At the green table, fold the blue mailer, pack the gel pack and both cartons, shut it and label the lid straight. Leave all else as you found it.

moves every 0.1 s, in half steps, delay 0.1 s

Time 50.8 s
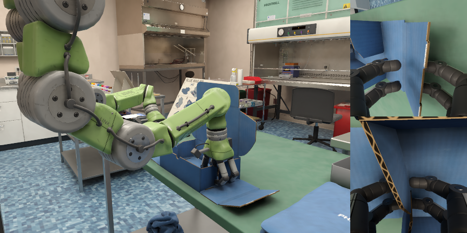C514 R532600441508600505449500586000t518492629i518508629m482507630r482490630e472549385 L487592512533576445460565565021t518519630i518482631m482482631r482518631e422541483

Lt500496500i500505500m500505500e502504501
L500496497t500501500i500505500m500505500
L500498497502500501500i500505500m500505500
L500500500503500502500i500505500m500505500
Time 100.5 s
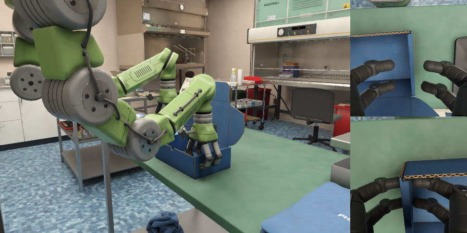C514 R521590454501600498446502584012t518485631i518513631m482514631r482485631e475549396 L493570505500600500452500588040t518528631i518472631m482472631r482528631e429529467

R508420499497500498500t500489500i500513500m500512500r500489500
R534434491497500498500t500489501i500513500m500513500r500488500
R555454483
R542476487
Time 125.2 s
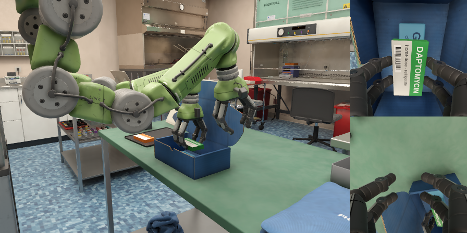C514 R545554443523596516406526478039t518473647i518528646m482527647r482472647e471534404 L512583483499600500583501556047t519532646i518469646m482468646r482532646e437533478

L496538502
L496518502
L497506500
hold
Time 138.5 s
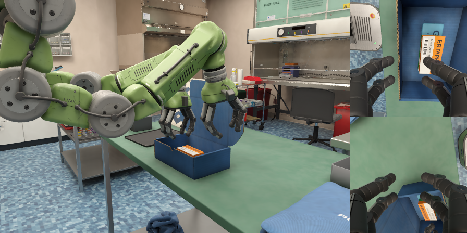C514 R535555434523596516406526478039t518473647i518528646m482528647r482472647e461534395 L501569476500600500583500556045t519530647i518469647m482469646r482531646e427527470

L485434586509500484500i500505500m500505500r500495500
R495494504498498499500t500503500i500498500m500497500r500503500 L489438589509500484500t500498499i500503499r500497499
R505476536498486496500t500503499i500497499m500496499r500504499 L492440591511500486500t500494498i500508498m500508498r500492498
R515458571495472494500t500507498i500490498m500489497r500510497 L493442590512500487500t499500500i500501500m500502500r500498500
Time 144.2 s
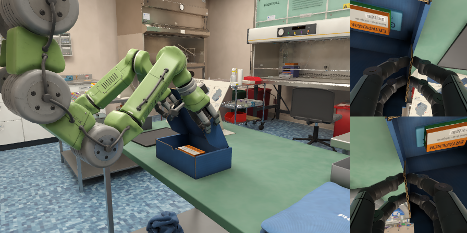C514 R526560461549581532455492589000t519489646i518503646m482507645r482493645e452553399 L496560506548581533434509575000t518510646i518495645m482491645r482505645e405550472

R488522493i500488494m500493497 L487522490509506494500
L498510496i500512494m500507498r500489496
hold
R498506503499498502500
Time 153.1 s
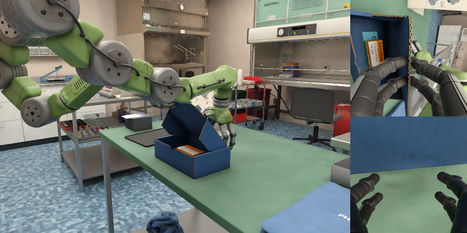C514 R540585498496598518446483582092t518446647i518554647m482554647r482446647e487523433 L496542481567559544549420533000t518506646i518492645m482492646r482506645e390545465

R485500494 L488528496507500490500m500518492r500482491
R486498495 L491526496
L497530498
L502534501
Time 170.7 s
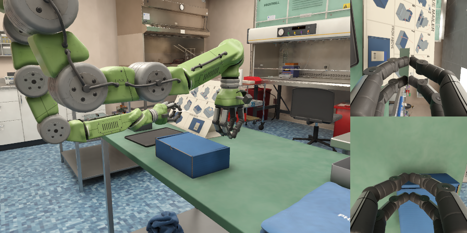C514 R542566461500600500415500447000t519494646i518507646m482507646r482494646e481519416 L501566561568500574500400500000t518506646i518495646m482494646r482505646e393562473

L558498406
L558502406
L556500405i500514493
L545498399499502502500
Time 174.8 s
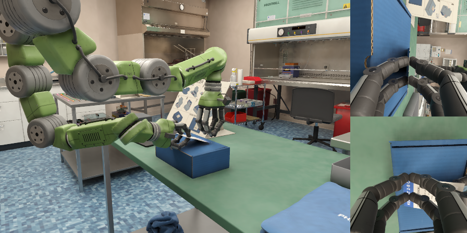C514 R530570483494600496415493448000t519494646i518507646m482507646r482494646e480517430 L506572478564530571524405519000t518506646i518495646m482494646r482505646e395562462

R463522530504500495500 L498498499
R468528523505500494500
R480528513505500494500
R492524504504500495500
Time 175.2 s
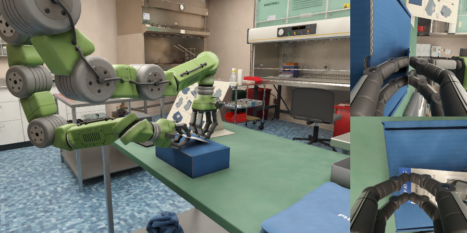C514 R524575488497600498415496447000t519494646i518507646m482507646r482494646e476521431 L506572478564530571524405519000t518506646i518495646m482494646r482505646e395562462

R496516499502500497500 L498498499501500498500t500495498i500507497m500507497r500492496
R498508499 L500498500502500497500t500499500i500501500m500501500r500499500
Rt500507496i500489495m500489495r500511495 L498496499504500495500t500501500i500499500m500499500r500501500
Rt500512494i500482491m500482491r500518491 L498496499505500494500t500502500i500498500m500499500r500502500
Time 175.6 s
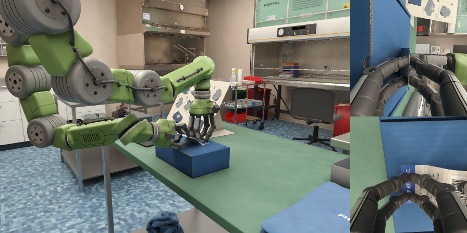C514 R524578489500600500415500448000t519495646i518507646m482507646r482494646e474524430 L506572478564529571523404518000t518506646i518494646m482493646r482506647e395562462

Rt500513494i500480490m500481491r500520490 L497496500505500494500t500502499i500498499m500498499r500502499
L498496499503500492500t500503500i500497500m500498500r500503500
Rm500481491 L492496497504500491500t500507500i500491500m500492500r500508500
Rt500513494 L479494494506500492500i500490500m500492500
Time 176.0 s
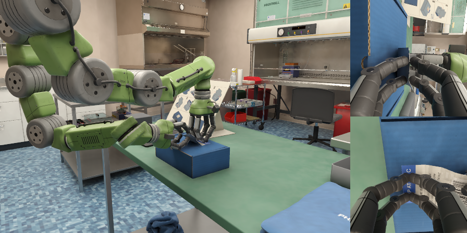C514 R524578489500600500415500448000t519496645i518507646m482506645r482496645e475524430 L506571478566524572519403515001t518509646i518492646m482490646r482508646e394562462

L468496493506500492500i500492500m500494500
R498506496m500480490r500520490 L458496493507496490500t500502500i500497499m500497500
Rt500513494i500479490 L448498496507492490500
L441498499506488492500i500503498m500500501
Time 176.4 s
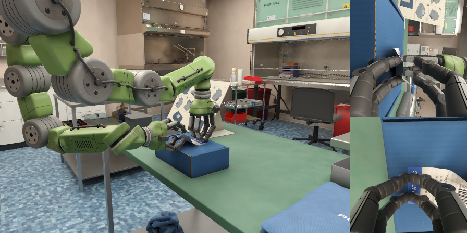C514 R524578489500600500415500448000t519496646i518507646m482506645r482495646e475524430 L501571477566516573512401511020t518515646i518479647m482482646r482515647e389563464

L437500501505484494500i500503499m500502500
L438500503505482494500m500503500
L452500504504486495500i500503500
L476500502
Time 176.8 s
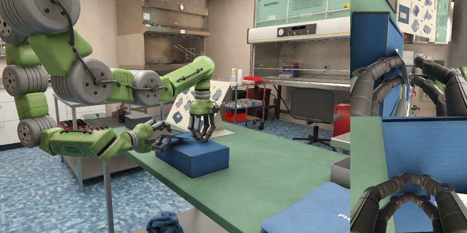C514 R524578489500600500415500447000t519496646i518507646m482506646r482496646e475524430 L488570477559510580506401508018t518516646i518482646m482483647r482515647e384563466

hold
Li500501501
Li500501501
hold
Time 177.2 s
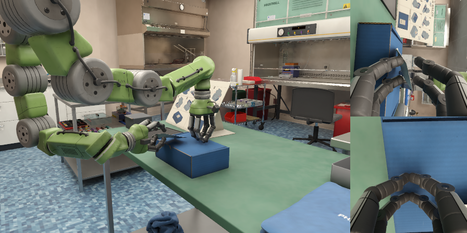C514 R524578489500600500415500448000t519496646i518507646m482506646r482496646e475524430 L485570477557509581505400508016t518516646i518484646m482484647r482515647e383563466

hold
L500500497
hold
hold
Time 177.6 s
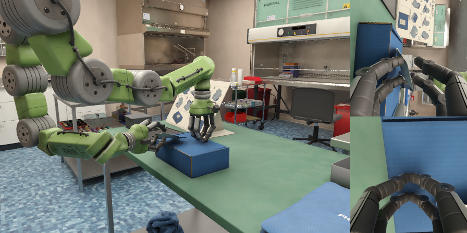C514 R524578489500600500415500448000t519496646i518507646m482506646r482496646e475524430 L485570477557509582505400508015t518516646i518485647m482484647r482515647e383563466

hold
R508482483t500512494i500481491m500481491r500519491 Lt500496500i500501500m500505500r500495500
R518458469t500511495i500482492m500483492r500517492
R533452450i500483492m500483492 Lt500496500m500505500r500495500
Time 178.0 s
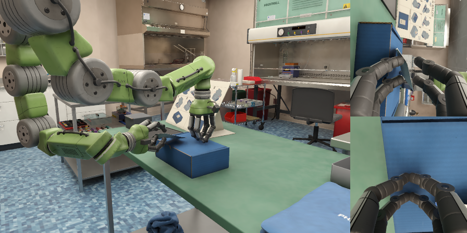C514 R524577488500600500415500447000t519496646i518507646m482506646r482496646e475524429 L485571477557509582505400508014t518515646i518485647m482485647r482515647e383563466

R541464431t500511495i500484492m500484492r500516492 Lt500496500m500505500r500494500
R544474421t500510495m500484493 Lt500496500m500505500r500495500
R548478419i500485493m500485493r500515493 Lt500496501m500505500r500494500
R548480419 Lt500496501m500505500
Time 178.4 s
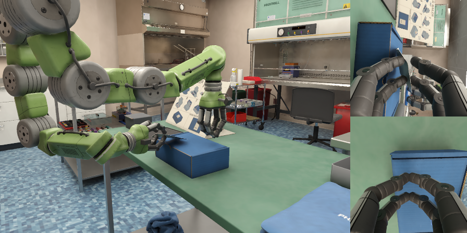C514 R533569475500600500415500447000t519496646i518507647m482506646r482495646e478522423 L485570477557509582505400508008t518509646i518486647m482491647r482508647e383563466

R546482425m500485493 Lt500499500i500502500m500502499r500498499
R527488453t500504499i500494498m500494498r500506498 Lt500497498i500507498m500507497r500493497
R508494483t500503499i500495498m500495498r500505498 L499496502501502498500t500495496i500511495m500512494r500488494
R498498499 L498478509503512500500t500493496i500512495m500514493r500486493
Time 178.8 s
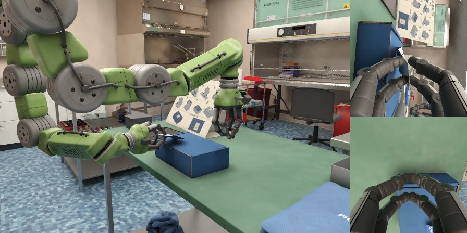C514 R542566460499600500415500447000t519496647i518507647m482506647r482495647e481520416 L485570477557509582505400508002t518506646i518488646m482493647r482506647e383563466

Rt500503498i500495498m500495498r500505498 L501462516504524501500t500495497r500486493
Rr500505497 L515460514502528501500i500508497
L532468507500524503500i500507497
L551478498499518504500
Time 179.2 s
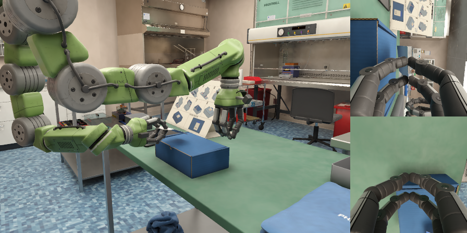C514 R542566460499600500415499447000t519495647i518507647m482507647r482495647e481520416 L487564479568508573507400505000t518504645i518492645m482494647r482505647e377562470

L560490493498514506500
R500500497 L564494491498512506500
Rt500503498 L559496491498510506500
Rm500496497 L535496494498506503500
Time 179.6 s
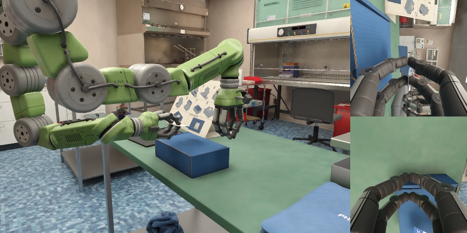C514 R542566460500600500415499447000t519495647i518507647m482507647r482494647e481520416 L499562478575512565511401505000t518504645i518492645m482494647r482505647e382562467

Rr500505498
Ri500496498m500496498
Rt500503499r500504498
hold
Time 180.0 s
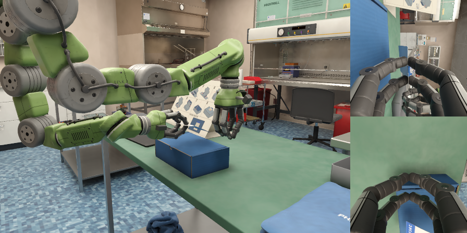C514 R542566460500600500415500447000t519495646i518507647m482507646r482495646e481520416 L504561477576514563513401506000t518504645i518492645m482494647r482505647e385562466

Ri500496498
hold
R499500502
Rt500502498
hold
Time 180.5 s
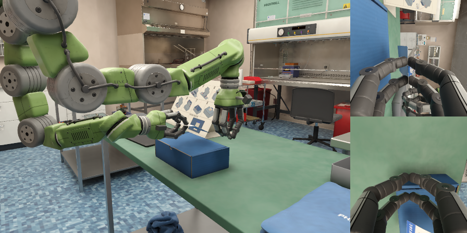C514 R542566460499600500415499447000t519495646i518507647m482507646r482495646e481520416 L504561477577514563513401506000t518504645i518492645m482494647r482505647e385562466

Rm500496498
hold
L500508500499498502500
L502526501497494508500
R487502518 L504534501496492509500
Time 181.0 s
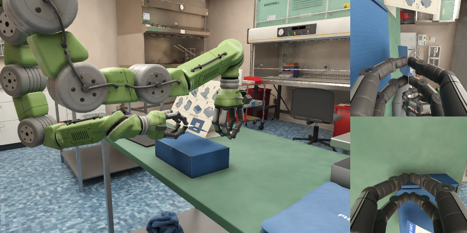C514 R542566460500600500415500447000t519494646i518507646m482507646r482495646e481520416 L504562478576514563513401506000t518504645i518492645m482494647r482505647e385562466

R469510552498500503500 L503534500496494509500
R454514578495500506500 L500528500496498509500
R450516587495500506500r500503498 L499526502495500506500
R449518582498500503500 L498518503496500505500
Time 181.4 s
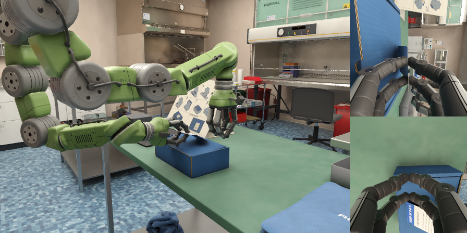C514 R537568470497600498415496448000t519494646i518507646m482507646r482495646e481519422 L505569477572521566520402510000t518504645i518492645m482494647r482505647e388562465

R449520572 L497508500
R455522556
R460526540504500495500
R472526524505500494500
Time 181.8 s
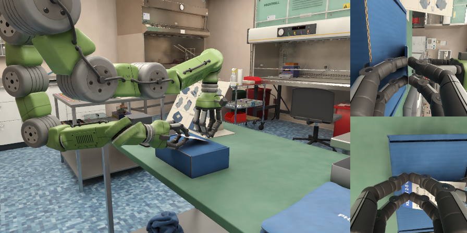C514 R527572485495600496415494448000t519494646i518507646m482507646r482494646e478519431 L505572478572524565522403511000t518504645i518492645m482494647r482505647e388562464

R486524509
R496520502504500498500
R498522499502500497500 L500500500
R498516499502500497500 Li500506498m500515493r500486493
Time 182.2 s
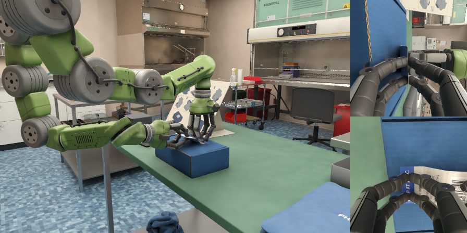C514 R523578489498600499415498448000t519494646i518507646m482507646r482494646e475524431 L505572478572524565522403511000t518504645i518492645m482494647r482505647e388562464

Rt500506498i500492497m500492497r500508497
Rt500509497i500487495m500487495r500513495
hold
R498516496t500509497r500513495
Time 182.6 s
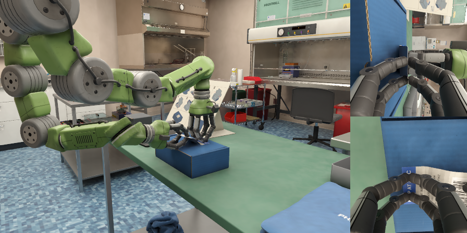C514 R524578489500600500415500448000t519495645i518507646m482507645r482495645e475525430 L505572478572524565522403511000t518504645i518492645m482494647r482505646e388562464

Ri500486494m500486494r500513494 L498498499t500498499i500503499m500507497r500493497
L498496499501500498500t500499500i500501500m500501500r500499500
Lt500501500i500499500m500499500r500501500
Rr500513494 L500496500501500498500t500502500i500498500m500499500r500502500
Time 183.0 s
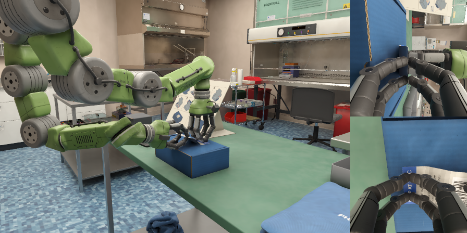C514 R524578489501600500415501448000t519496646i518507646m482507646r482496646e475525430 L505572478572523566521403511000t518505645i518491645m482493647r482506647e388562464

Rt499509496i500485494m500485494r500514494 L500496500501500496500i500498500m500498500r500502500
L500494500t500503500i500497500m500497500r500503500
L499496502501500498500t500509500i500491500m500489499r500511499
Rt500509496 L499496502502500497500t500512501i500488501m500485499r500513500
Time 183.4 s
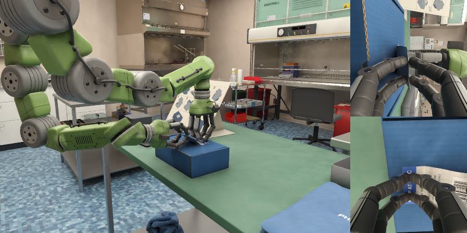C514 R524578489500600500415501448000t519496646i518507646m482507646r482496646e475525431 L505571478572521566519402510002t518507645i518489645m482490647r482508647e388562464

L500496500t500510501i500491501m500485499r500511500
L500496500501500498500t500506501m500488499
L496498499502500497500
L489502494502500494500i500500501m500494500
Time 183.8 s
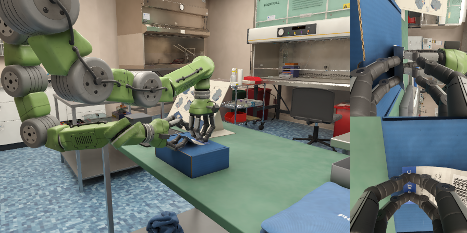C514 R524578489500600500415501448000t519496646i518507646m482506646r482496646e475525430 L505570478573519566518402509025t518520646i518479646m482478646r482520647e388562464

L483504492504500495500
L480506490504500495500i500501500m500498500
L482506491m500500499
L488504493501502498500m500501500
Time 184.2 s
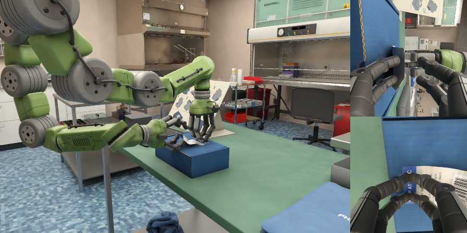C514 R524578489500600500415500448000t519496646i518507646m482507646r482496646e475525430 L503569477573515567514401508026t518521646i518478647m482473647r482521647e386563465

R496516495
Lm500501500
L500502497m500502500
hold
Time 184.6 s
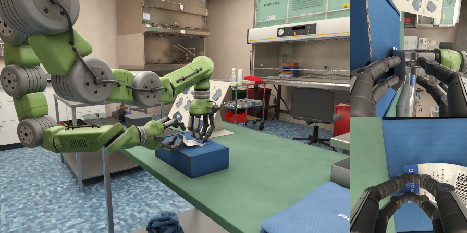C514 R523578490500600500415501448000t519496646i518507646m482506646r482496646e475525430 L501569476574514566513401507025t518521646i518479646m482476647r482521647e385563466

L499500502501500498500m500502500
L495500504
L494500505501500498500
L492500507
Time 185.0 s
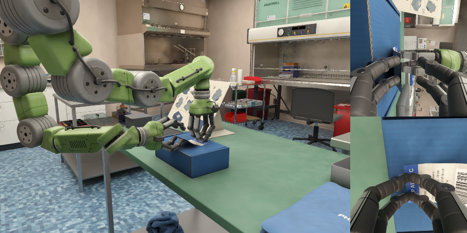C514 R524578490500600500415500448000t519496646i518507646m482506646r482496646e475525430 L501570476574513566512401506025t518521646i518479646m482478646r482521647e384563466

L495500504501500498500
hold
hold
R499516494499504502500
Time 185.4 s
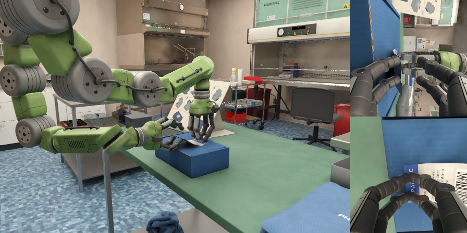C514 R523578490500600500415501448000t519496646i518507646m482506646r482496646e475525430 L500570477574512566511401506025t518521646i518479646m482478646r482521647e383563466

R498516493499508502500
R498516493497510500500
R496516495497512500500
hold
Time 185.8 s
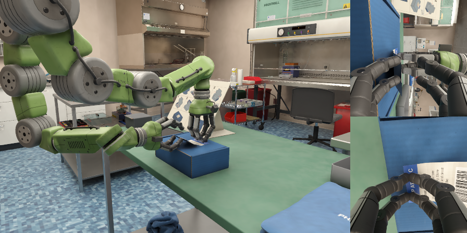C514 R524578489500600501413501451000t518496646i518507646m482507646r482496646e475525430 L500570477574512566511401506025t518521646i518479646m482478646r482521647e383563466

hold
L486502499501496498500
L470502500502492497500
L456502502502488497500
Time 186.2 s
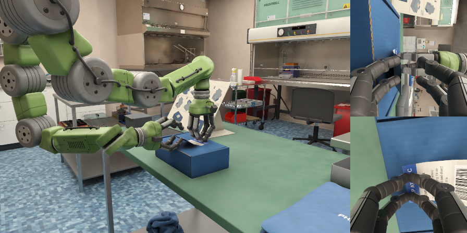C514 R523578489500600500411501454000t518496646i518507646m482507646r482496646e475525430 L499570477573512567511401505025t518521646i518479646m482478646r482521647e383563467

L448502506501484498500
L441502509501480498500
R499516494 L443500510501480498500
L465500506501486498500
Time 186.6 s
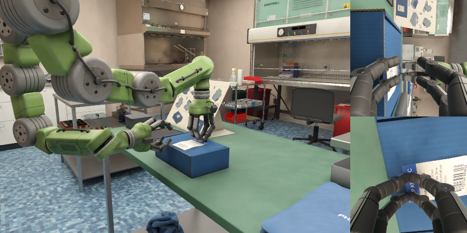C514 R523578489500600500411501454000t519496646i518507646m482507646r482496646e475525431 L488570478566510575508400505025t518521646i518479646m482478646r482521647e379563469

L488500503
hold
hold
hold
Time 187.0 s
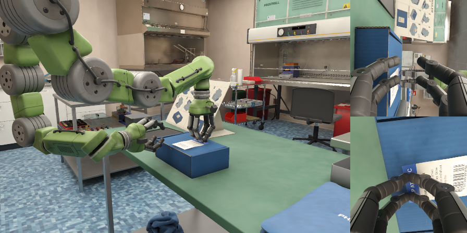C514 R523578489500600500411500454000t519496646i518507646m482507646r482496646e475525431 L483570480561509578507400505025t518521646i518479646m482478646r482521647e378563469

hold
L503500500
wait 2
L500502500
hold
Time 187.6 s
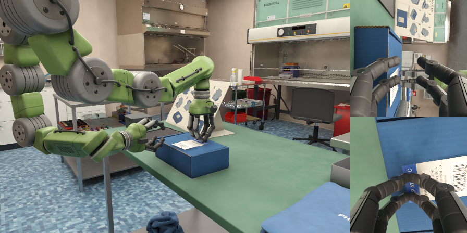C514 R523578489500600500411500454000t519496646i518507646m482507646r482496646e475525431 L483570480561509579507400505025t518521646i518479646m482478646r482521647e379563469

hold
L488496516496486502500t500506500i500494500m500495500r500506500
R496516492 L475494534492472507500t500510500i500490500m500490500r500510500
R484516485499500502500 L469494542491468508500t500509500m500491500
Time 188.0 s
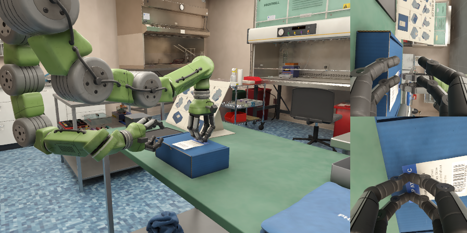C514 R523578489500600500411501454000t518496646i518507646m482507646r482496646e475525431 L482570482556511582508401508031t518524647i518476647m482476646r482524647e379563469

R469516474499498502500 L466494542491468508500
R458516466499496502500 L465490544487468510500
R455514464496496502500 L465486546482472514500
R455514466496496502500 L469484549477482518500e503504500
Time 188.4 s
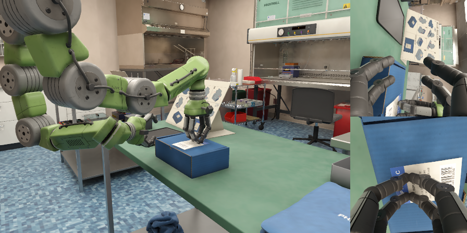C514 R518578485501600501412501453000t519496646i518506646m482506646r482496646e471529426 L474569492535522591513403519045t518531647i518469647m482469647r482531647e382562467

R458514469498494503500e472516471 L473480550473492520500e500504500
R457514470498494503500 L477476548473496520500e498500499
R457514468498496503500 L481474546471498518500e507494498
R458512469498496503500 L482474544471500518500e518492496
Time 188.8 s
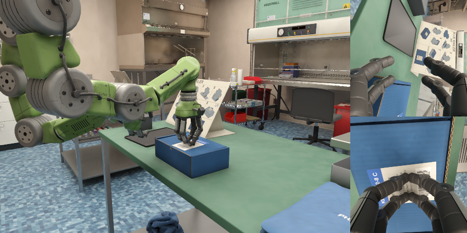C514 R510578480501600501414501449000t519495646i518506646m482506646r482495646e464532421 L469565502525544586525411538046t518531647i518469647m482469646r482531647e382562467

R461506468498496503500i500487494 L483472542471500518500
R474478478t500501498i500496497m500496497r500504497 L486470542470500520500
R494446485500500500500t500484500i500514500m500514500r500485500 L488470539474500518500
R516428472505508496500t500476500i500526500m500527500r500472500 L494480525484500511500
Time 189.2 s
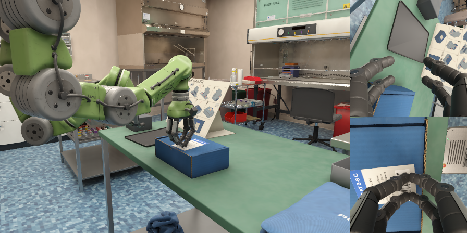C514 R504575475500600500415500448000t519494646i518507646m482507646r482494646e459533415 L466560512518565574536426556046t518531647i518469647m482469646r482531647e388561466

R530432450509516494500t500476501i500526501m500526501r500473501
R540440430512520491500t500484500e495482454 L497498498e503502500
R548448419516524489500i500508500e491490448 Le500494500
R552452414516526489500
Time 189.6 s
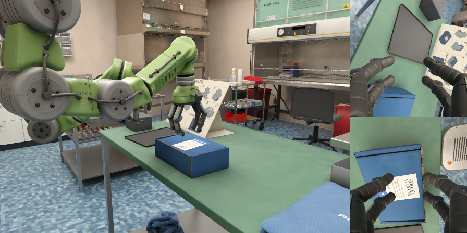C514 R511562464506600508410509458049t519467647i518532647m482533647r482467647e458528409 L465559514516569571539429559046t518531647i518469647m482469646r482531647e392559467

R551452415516526489500
R551452418516526489500
R548456426514524488500
R527474453509514492500
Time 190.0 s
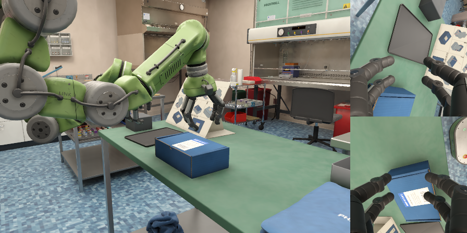C514 R522551447517597519405520478053t519466646i518534647m482534647r482466647e457529398 L465559514516568571539429559046t518531647i518469647m482469646r482531647e392559467

R509490482502506497500
hold
hold
hold
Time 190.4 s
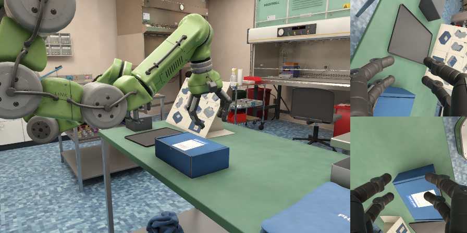C514 R525549443520596520404523483053t519465646i518534647m482534647r482466647e457530396 L465559514516568571539429559046t518531647i518469647m482469646r482531647e392559467

hold
L496498499
hold
hold
hold
